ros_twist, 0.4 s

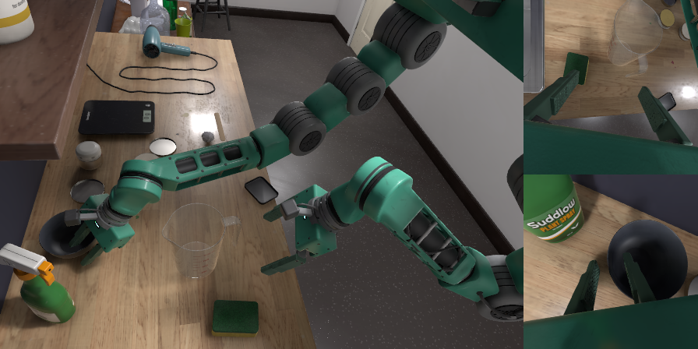R 738 6 31, 60 14 -79, 53 -81 26, 40. L 354 110 187, 51 -19 -84, -23 -97 8, 104. Base. Camera 529 439 749, -25 -65 -72, -97 19 16

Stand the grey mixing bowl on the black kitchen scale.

right_twist: {linear: {x: 0.000, y: 0.000, z: 0.000}, angular: {x: 0.00, y: 0.00, z: 0.00}}
right_gripper: {position: 0.000}
left_twist: {linear: {x: 0.000, y: 0.000, z: 0.000}, angular: {x: 0.00, y: 0.00, z: 0.00}}
left_gripper: {position: 0.104}
cmd_vel: {linear: {x: 0.000, y: 0.000}, angular: {z: 0.000}}
